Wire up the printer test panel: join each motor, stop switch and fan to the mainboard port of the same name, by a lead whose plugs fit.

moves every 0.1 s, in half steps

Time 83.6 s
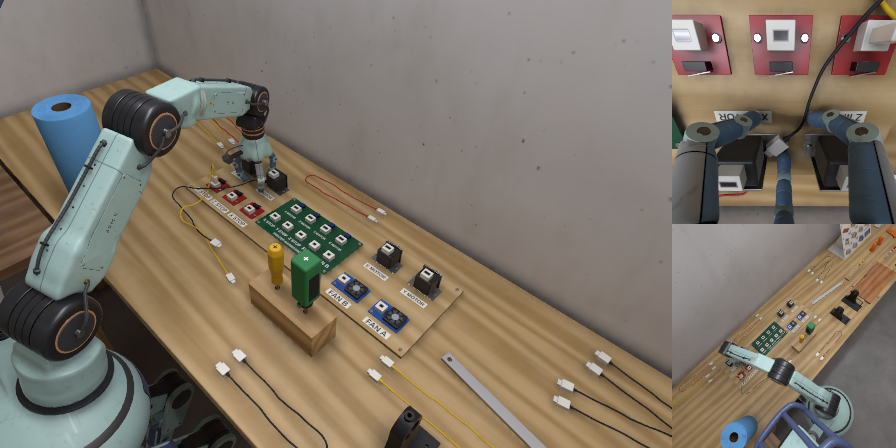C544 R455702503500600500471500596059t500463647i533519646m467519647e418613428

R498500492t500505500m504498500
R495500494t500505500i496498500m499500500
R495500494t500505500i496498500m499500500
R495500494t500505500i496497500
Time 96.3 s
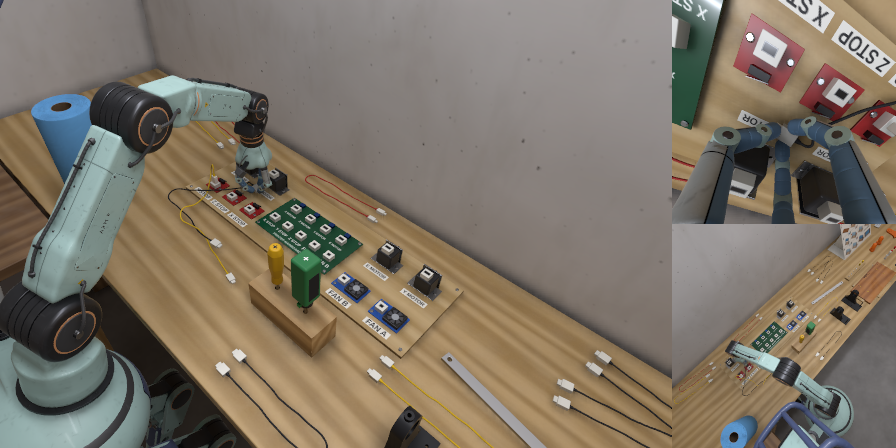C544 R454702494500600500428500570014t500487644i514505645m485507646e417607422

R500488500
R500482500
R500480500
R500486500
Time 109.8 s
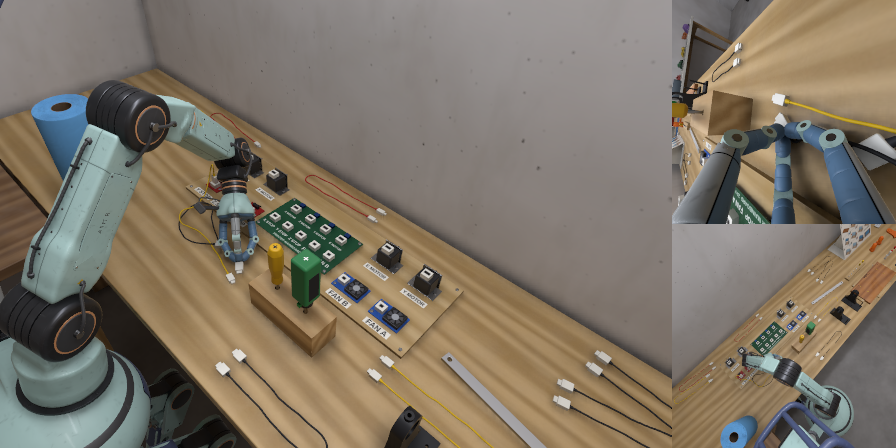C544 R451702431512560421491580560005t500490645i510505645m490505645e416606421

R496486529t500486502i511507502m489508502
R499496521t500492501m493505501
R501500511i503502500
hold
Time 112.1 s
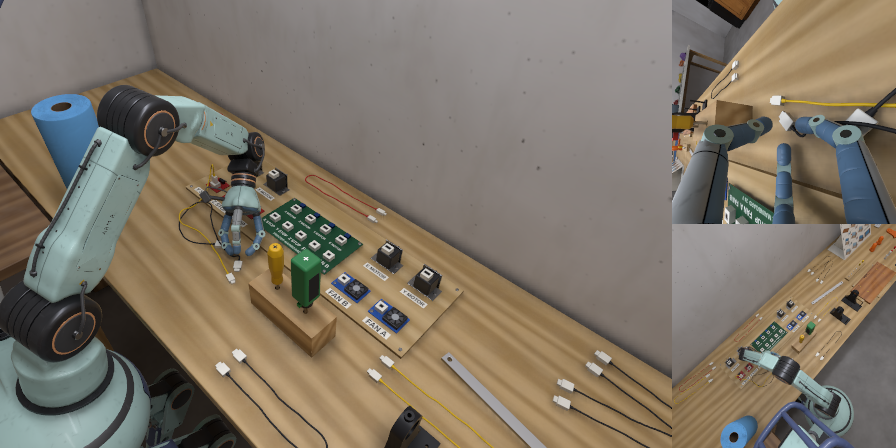C544 R451700433499560420501580560034t500475647i522513646m478513646e419608423

R500504491
R499504489
R499502489
R499502489
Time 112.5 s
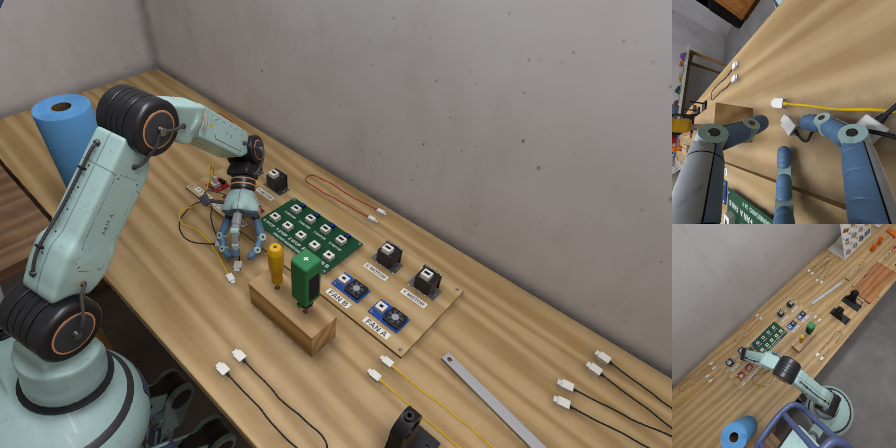C544 R451701431499560420501580560042t500471647i525515646m475514646e419608422

R499504489
R499504489
R499502489
R499502489
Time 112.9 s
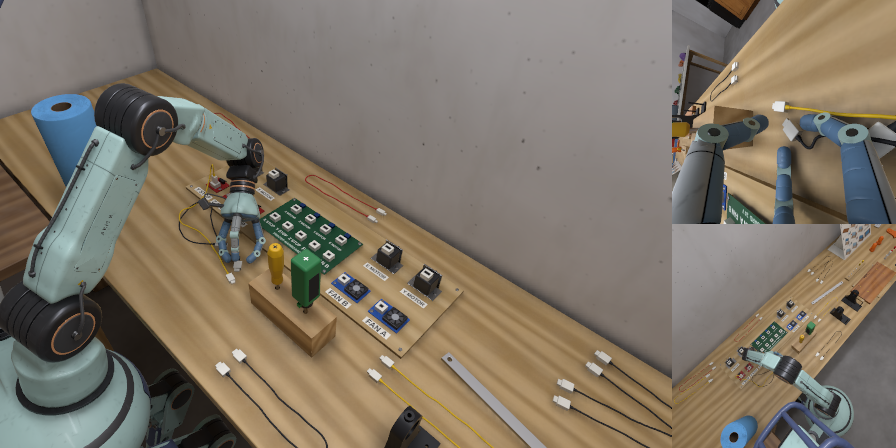C544 R451701428499560420501580560042t500471647i525515646m475514646e420607421

R499504489
R500506491
R500506496
R499506498
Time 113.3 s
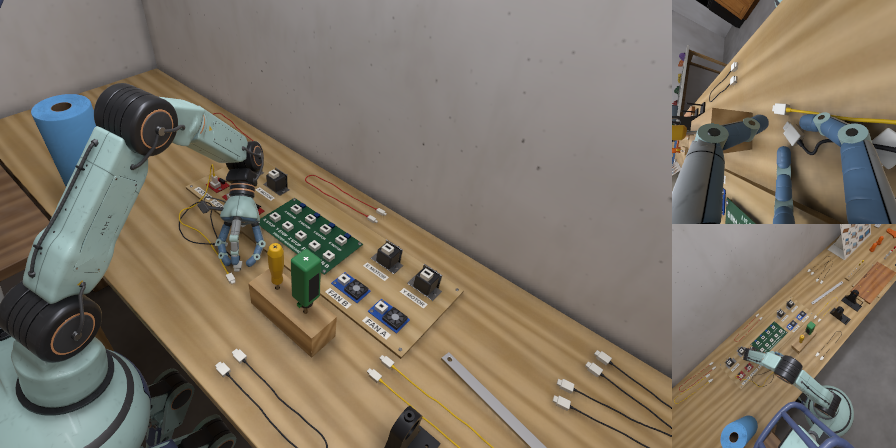C544 R451702427499560420501580560041t500471647i525514646m475514646e420607420

R500506500
R500498500i500501501
Rm500502501
hold
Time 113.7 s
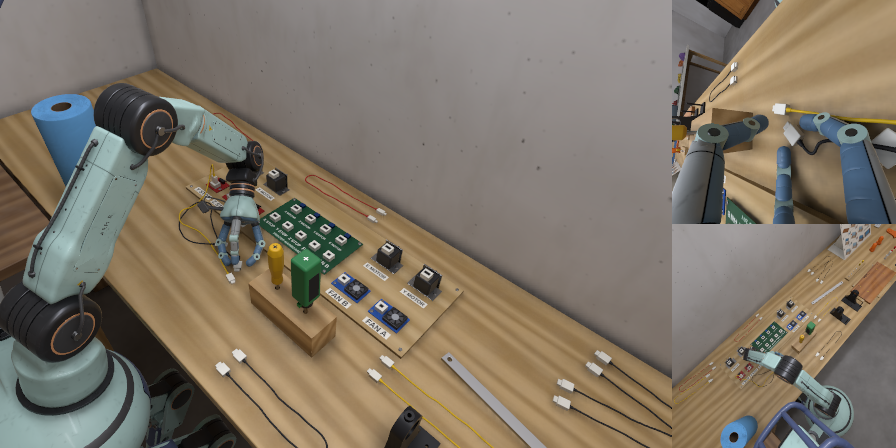C544 R451702427499560420501580560042t500471647i525514647m475514647e420606420

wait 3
R500502500t500505500i495498500m505497500
R500502500502500499500
R501502502t500505500i495498500
R501502502t500509497i488493495m512493495
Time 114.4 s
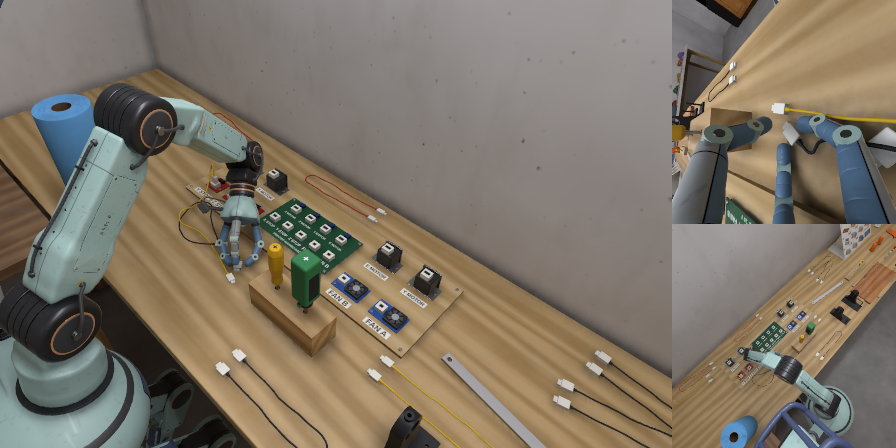C544 R451703427499561420501580561031t500476647i521512647m480511647e420606420

Rt500518492i477486487m523487487
Rt500499500i501500500m499501500
Ri505505503m494505503
Ri507509504m493509504
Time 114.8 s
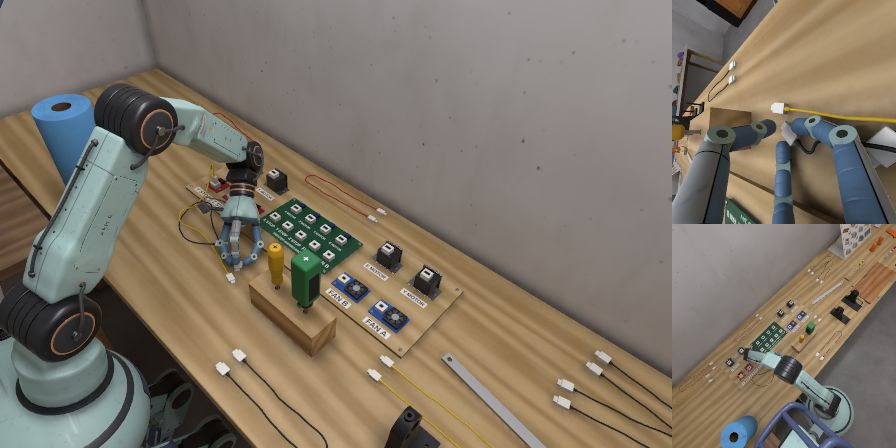C544 R451703427499561420501580561025t500479645i518510646m482510646e420607420

Rt500496502m496505502
Ri501501501m499501501
R500502500
R500506500m500499500
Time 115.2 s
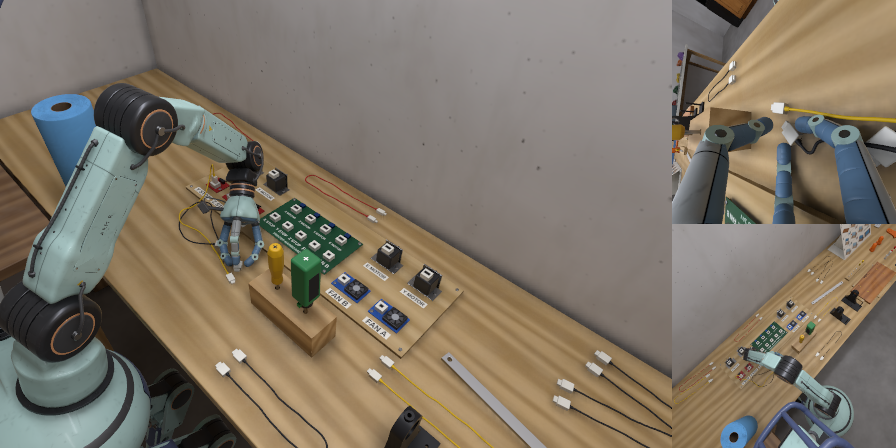C544 R451703427499561420501580561030t500477647i520511647m480511647e420607420

R500500500
Ri500501500m500501500
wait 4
Rt500501500i498499500m502499500
R500502500t500505500i495497500m505497500
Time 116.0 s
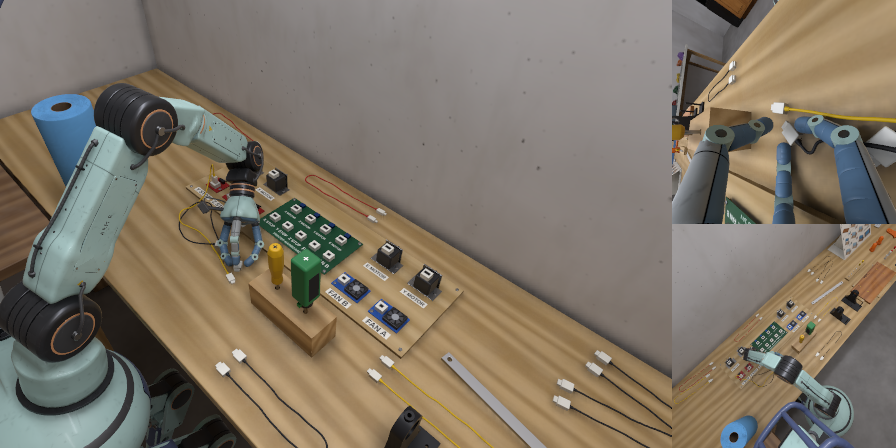C544 R451703427499561420501580561028t500478647i519511647m481511647e420607420

Rt500505500
R500504500t500505500i495497500m505497500
R500504500t500505500i495497500m505497500
R500504500t500505500i499500499m501500499
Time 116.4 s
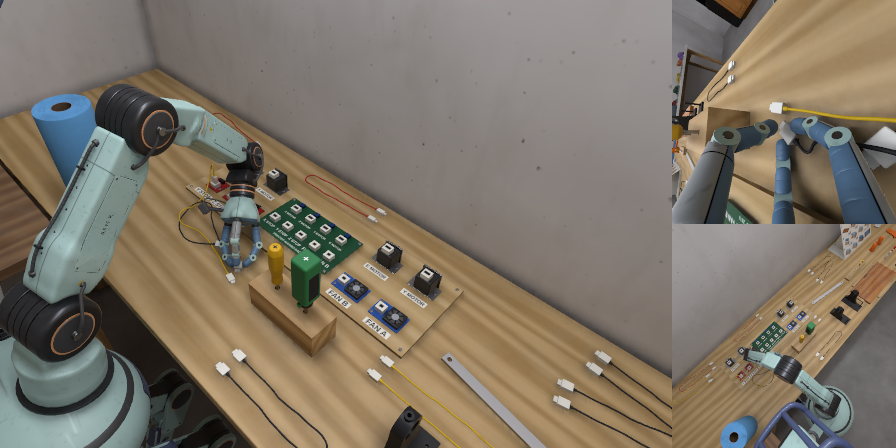C544 R451703427499560420501580560018t500484647i516507648m484507648e420607421

R500504500t500505500m501501499
R500504500t500505500
R500506500t500505500
Rt500505500
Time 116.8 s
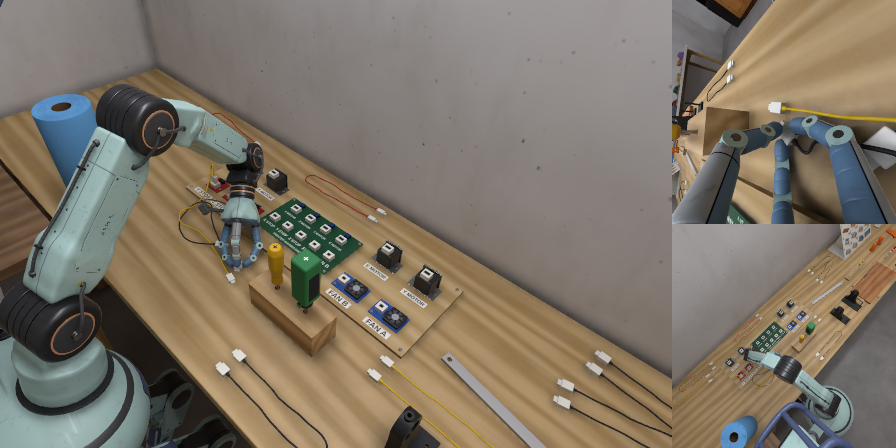C544 R451704427499560420501580560013t500490647i516506646m484506646e420607421

R500506500t500505500
R500506500
R499508498t500503497i494500498m507500498
Rt500509494i486496494m514496494
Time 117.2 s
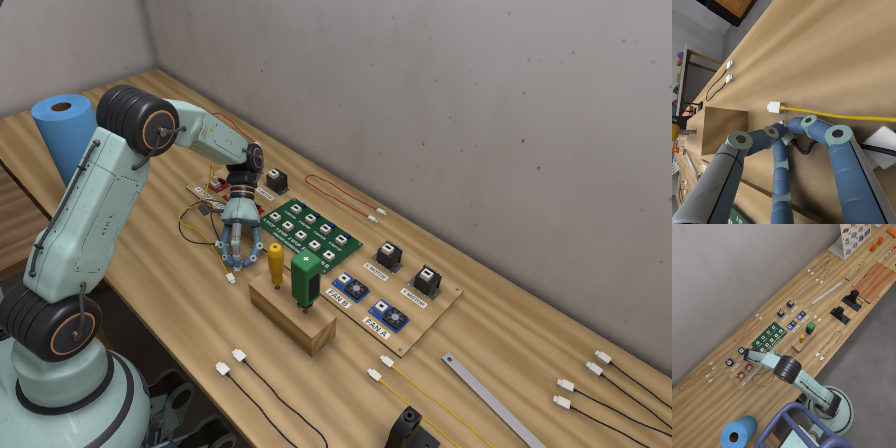C544 R451704427499560420501580560009t500493646i515504645m485504645e420607421

Rt500516490i478492489m522492488
Ri478492488m522492487
R500504500m522493488
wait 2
R500498500
R500492500
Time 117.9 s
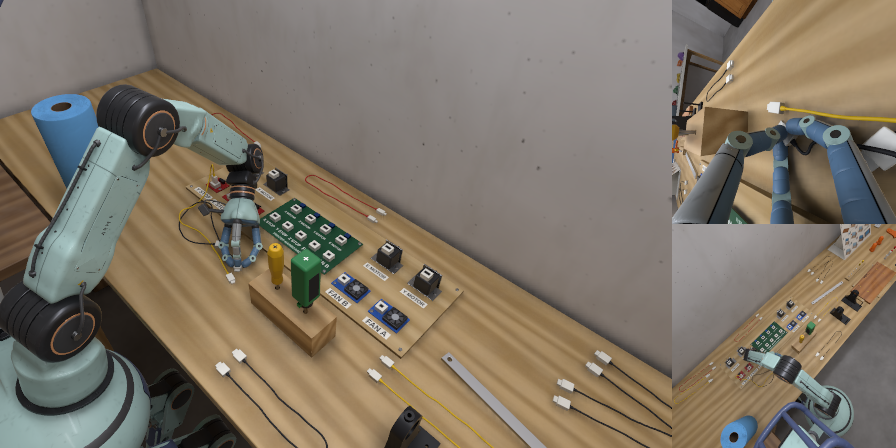C544 R451704427499560420501580560005t500497644i514503645m486503645e420607421

R500484500
R500480500
R500486500
hold
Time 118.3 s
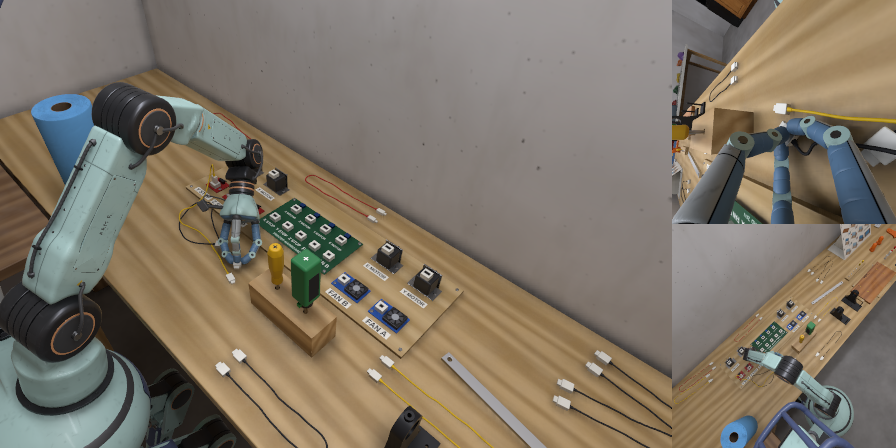C544 R451701427499561421501580561005t500499644i514504645m486504646e419606420

hold
hold
R500482500505500496500
R500466504512502492500
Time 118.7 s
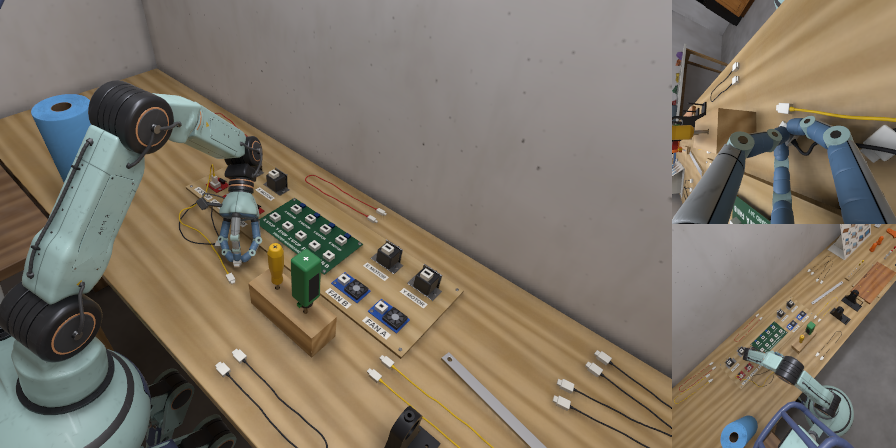C544 R451699427500563422503578563005t500499644i514504645m486504646e418605419

R502460514520502486500
R506464526527504481500
R505470535530506479500
R508474540533506480500
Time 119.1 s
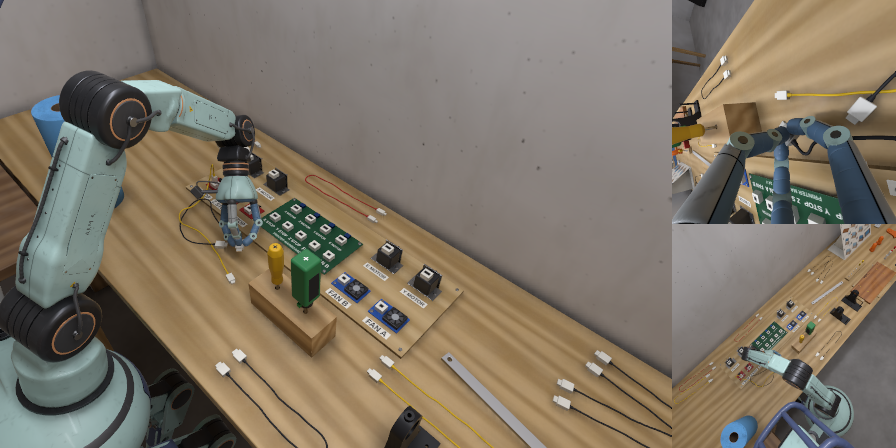C544 R452692434507577436514563577005t500499644i514504645m486504646e413597411

R509478544533506480500
R511480548534506482500
R510480550535508481500
R510482550534510482500
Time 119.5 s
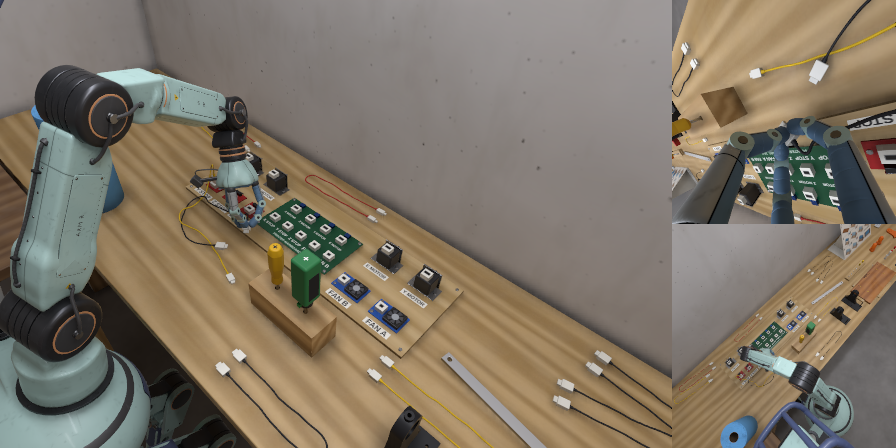C544 R455688445515589456526539588005t500499644i514504645m486504646e409592405

R511482552534510484500
R510480555535510486500
R509480553533510487500
R512480554533512487500
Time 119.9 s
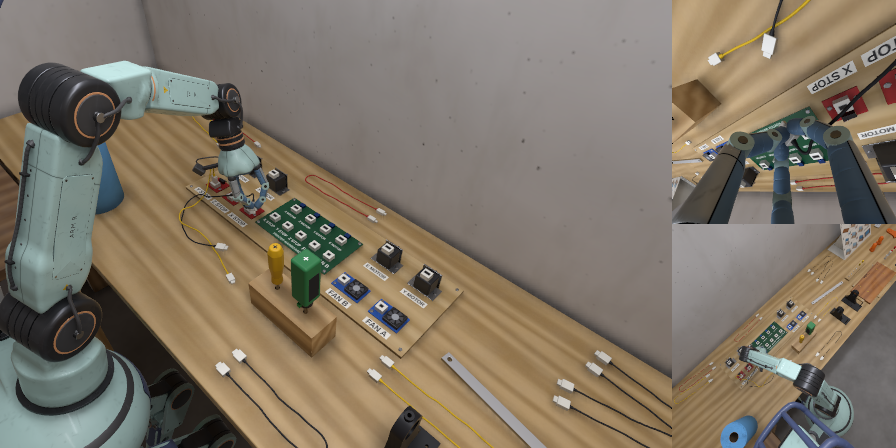C544 R457684457523595478537512592005t500499644i514504645m486504646e407589401

R514480558536512488500
R512480559537512489500
R512478559536514492500
R513480560536514492500
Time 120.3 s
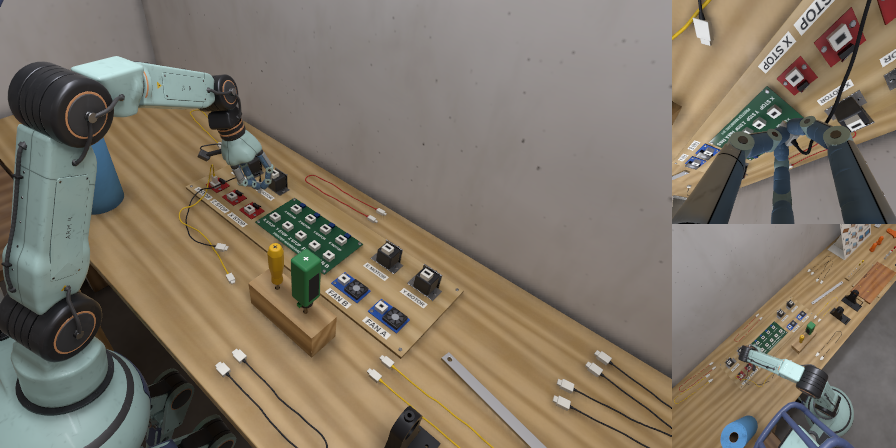C544 R460679471528596501546485588005t500499644i514504645m486504646e405588398

R513480562536514492500
R513480562535514495500
R513480562536514497500
R513484567537514498500
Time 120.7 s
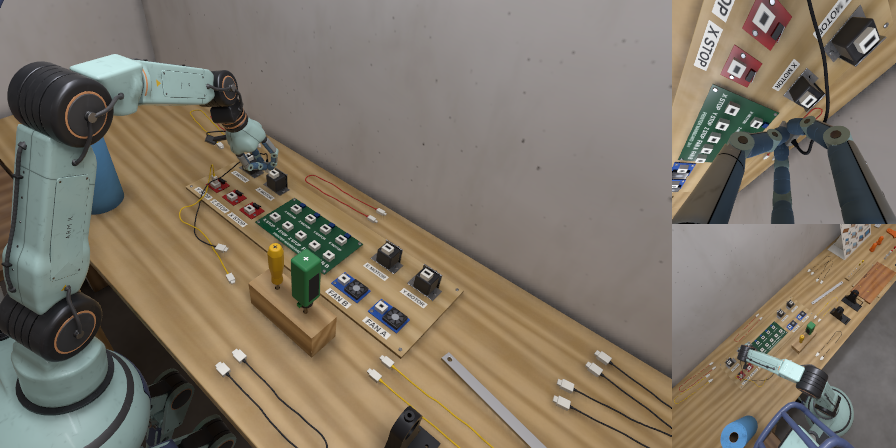C544 R463675485533592522554462575005t500499644i514504645m486504646e405588398

R514504568533514500500
R514526564529514502500
R509542542519508502500
R502546514
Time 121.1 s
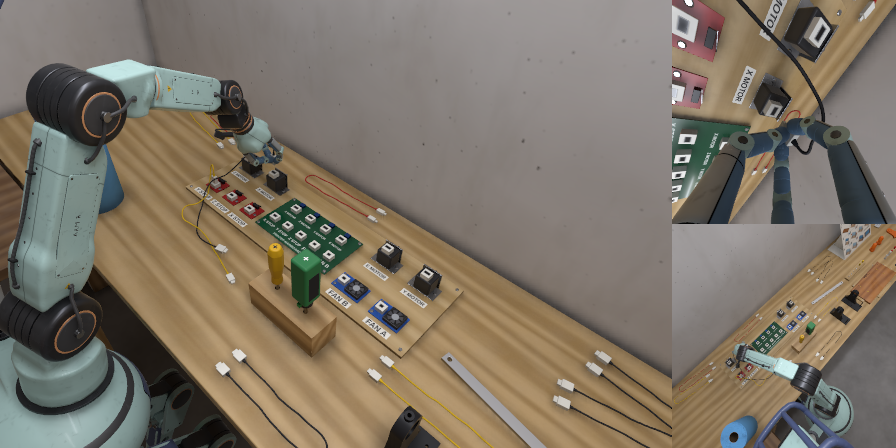C544 R465681497534587535560451563005t500499644i514504645m486505646e407591403

R500532500
R500512500
hold
hold
hold
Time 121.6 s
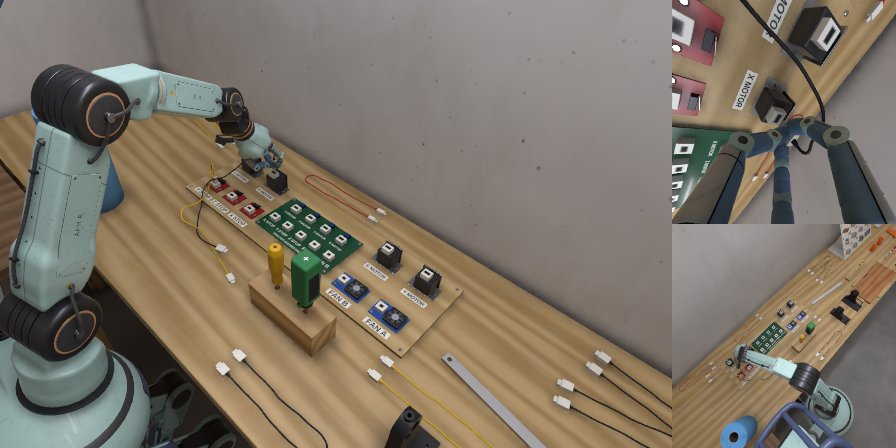C544 R465684497534587535560451563005t500499644i514504645m486505646e408591404

R499506498
R499510498
R499512498501500502500
R500512500
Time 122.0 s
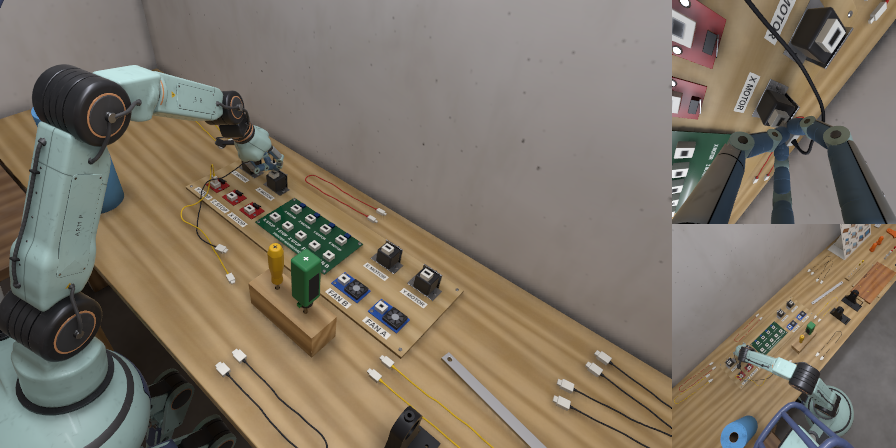C544 R465686497533587536560451563005t500499644i514504645m486505646e408592405

R500510500
R500506500
R500506500
hold
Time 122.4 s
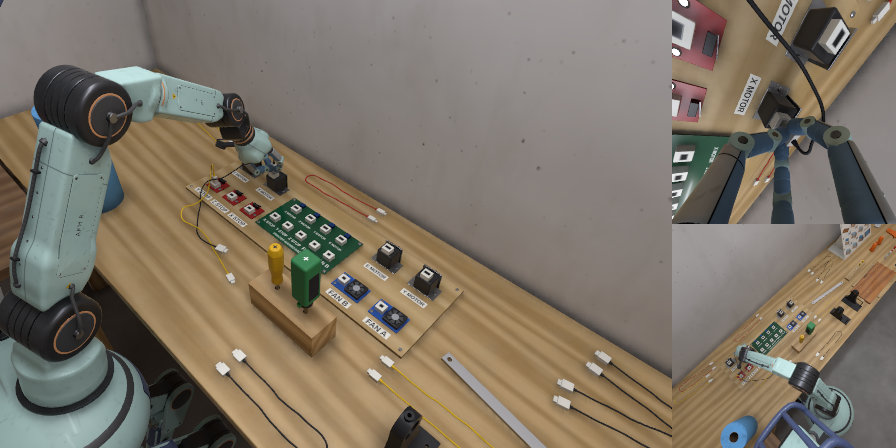C544 R465687497533587536560451563004t500499643i514504645m486505646e409592405

R500506500
R500508500
hold
hold
R502506499500500500500
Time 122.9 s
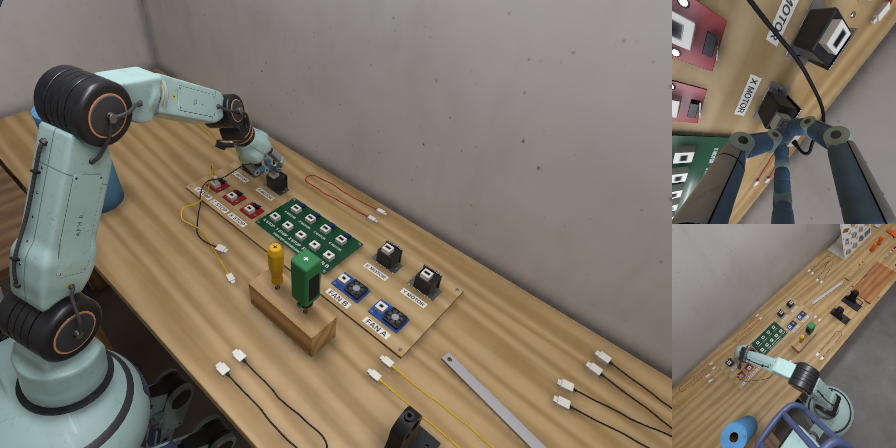C544 R465687497533587536560451563004t500499643i514505645m486505646e409592405

R499510498505500496500m522490486
R499512498507500492500
R503510501496500502500
R504508505486500513500
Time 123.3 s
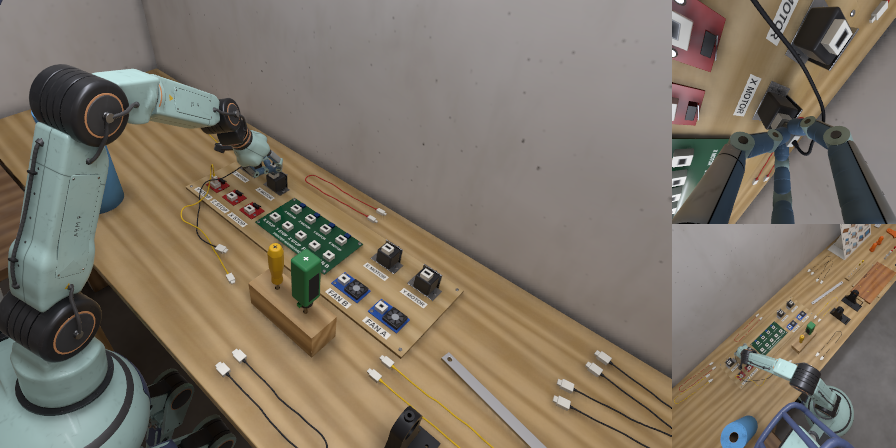C544 R464687496535586538559448562004t500500643i514505645m486505646e408592405

R503510503495500504500
R498514496509500491500
R500510500501500497500
R504506505488500512500
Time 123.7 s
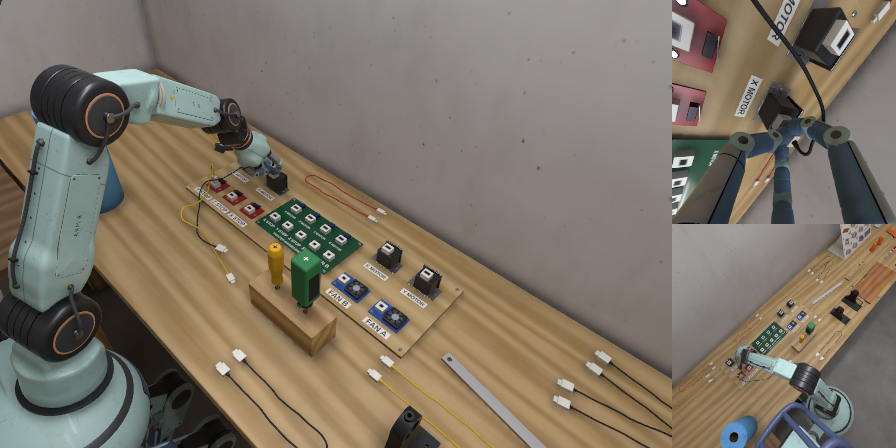C544 R464688496535586537559449562004t500500643i514505645m486505645e409592405

R504508505493500508500
R500512500503500497500
R499512498506500495500
hold
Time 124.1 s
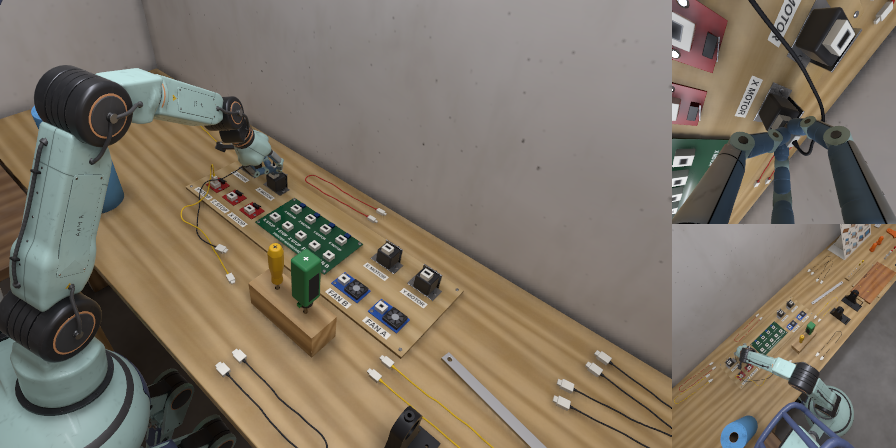C544 R464688496534587537560450562004t500500643i514505645m486505645e409592405

hold
R503512503493500503500
R503514503492500506500
R503514501496500502500
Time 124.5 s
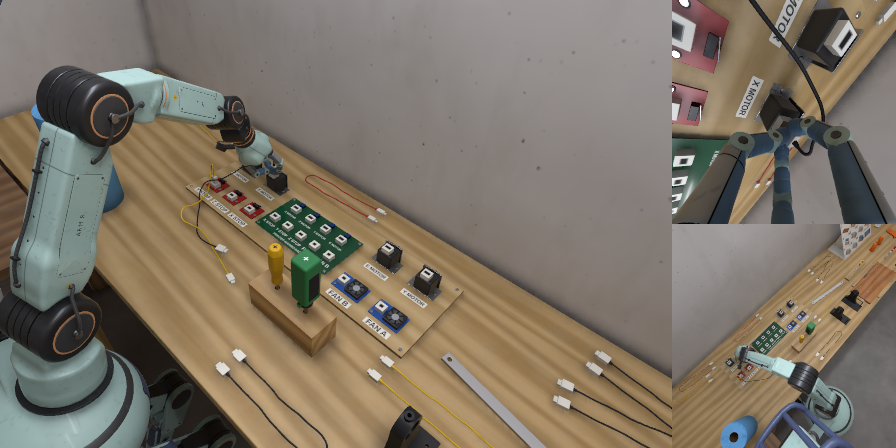C544 R464689496532588535561452564004t500500643i514505645m486505645e409593406

R503512501503500497500
R501506502
R503500501502500499500
R503496501
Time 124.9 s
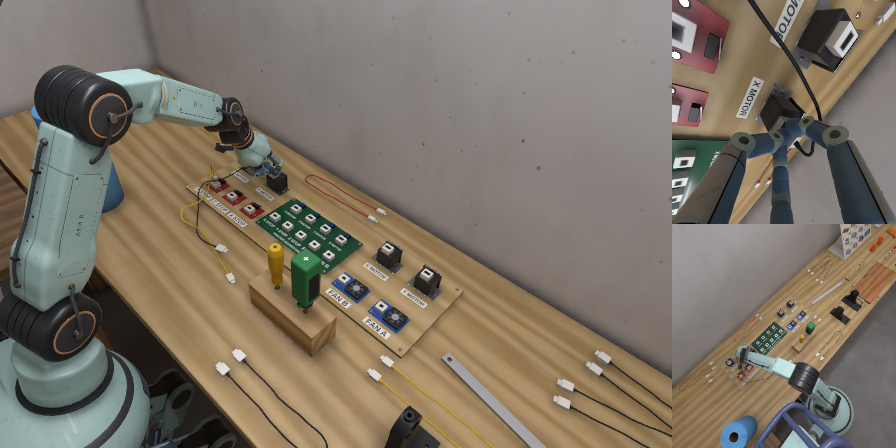C544 R464689496534587536560450563003t500501642i513502644m487501644e409592405

R503492503m521494488
hold
Ri479495488
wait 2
Rt500506496i483494490m518494490
R503496501t500494501i492499496m508499496
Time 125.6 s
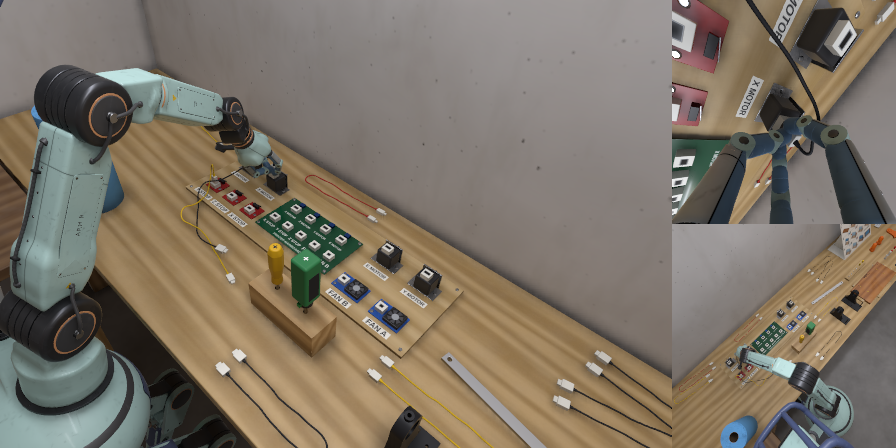C544 R464688496534587536560450563002t500501642i513500644m487500644e409592405

R502498499t500481504i503506501m496506501
Rt500478504i507509502m492509502
R500500500t500481504i508510503
R499498498i508510502m493509502
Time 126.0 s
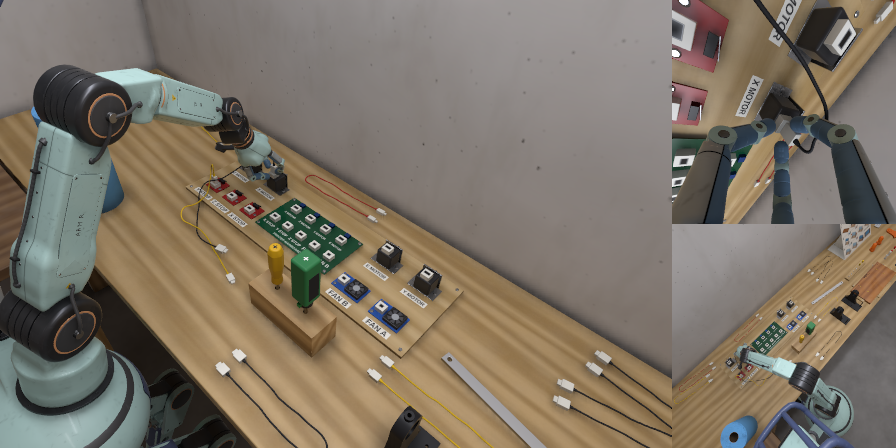C544 R464688496534587537560450562025t500479646i519508646m481508646e409592405

R491484491i504510501m498505501
R483464483m500503500
R488440488i501506501
R497426497m501500500
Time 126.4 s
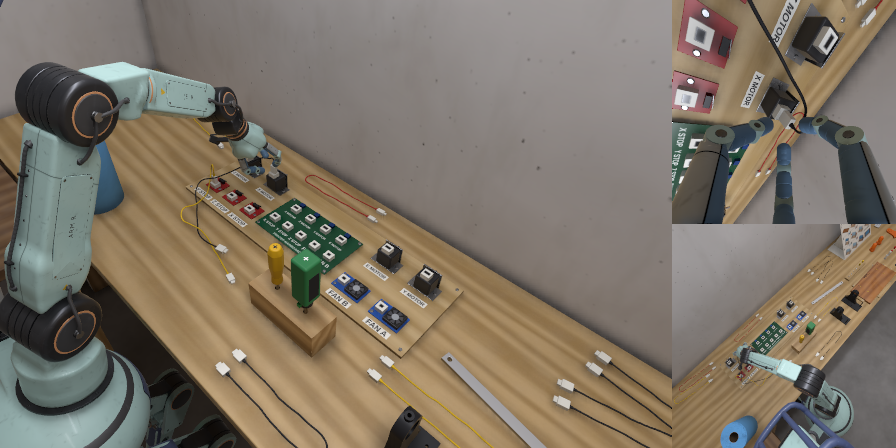C544 R462679494534586537560450562032t500477647i522516647m480512646e406589400

R510440511i499497500
R516462519i498495499
R514484516
hold
